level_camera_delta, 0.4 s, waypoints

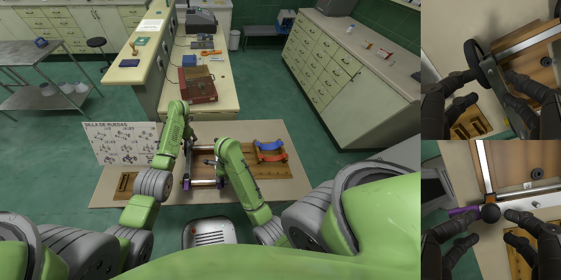R 60 670 241, 0 100 0, 14 0 99, 35, tips 18 -25 146, 18 25 146, -18 25 146, -18 -25 146. L -133 670 431, 0 100 0, 90 -1 -43, 35, tips 19 26 146, 18 -26 147, -18 -25 146, -18 25 147. Base. Head -8 56. Camera 824, 0 83 56, 100 0 0

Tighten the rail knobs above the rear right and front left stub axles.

R497475547499496502471t500517495i500478493m500477493r500524493 L485477460504490498470t500484496i500523493m500522494r500477493 B500500500 E500500
